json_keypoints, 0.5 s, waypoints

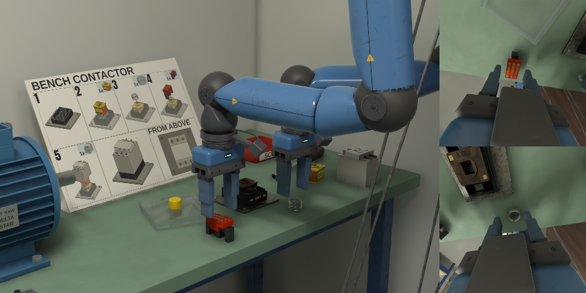R 321 38 49, 3 0 -100, -6 -100 0, 51. L 333 254 64, 0 0 -100, -6 -100 0, 50. Base. Camera -527 1154 559, 66 -69 -29, -73 -69 -1
{"right": {"points": [316.9, 38.3, 169.1, 322.9, 73.4, 49.2, 318.8, 2.6, 49.2]}, "left": {"points": [332.6, 253.8, 183.8, 330.5, 219.2, 63.7, 334.6, 288.9, 63.9]}, "base": [0.0, 0.0, 0.000]}

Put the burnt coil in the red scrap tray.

{"right": {"points": [377.1, 69.7, 194.3, 403.0, 110.0, 76.5, 397.4, 25.7, 76.7]}, "left": {"points": [332.8, 253.8, 183.6, 330.6, 219.2, 63.5, 334.8, 288.9, 63.7]}, "base": [-0.1, -0.1, 0.000]}
